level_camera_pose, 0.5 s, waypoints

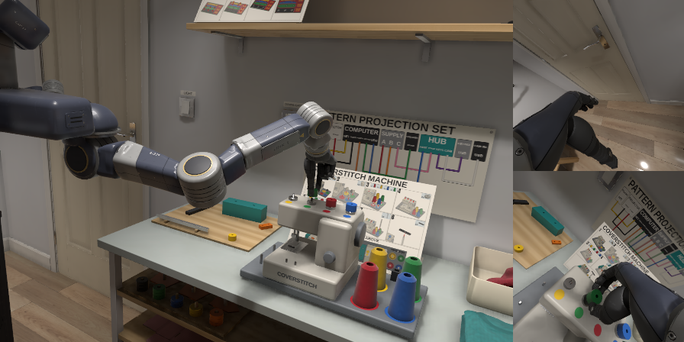R 176 311 1025, 4 100 1, 35 -3 94, 21, tips 15 27 124, 23 63 125, 6 63 125, -10 43 56, -22 41 51. L -684 328 1449, 0 100 0, 17 0 -99, 96, tips 15 12 123, 21 -106 124, 4 -106 125, -13 -107 122, -28 -104 102. Base. Camera 579, 2 25 97, 100 -6 0
R544578506504600501535497594021t500500500i500500500m500500500r500500500l500500500 L329582612500600500517500401096t500500500i500500500m500500500r500500500l500500500 B500500500

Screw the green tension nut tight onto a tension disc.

R544581506506600501544496590006t501512497i499494498m500494498
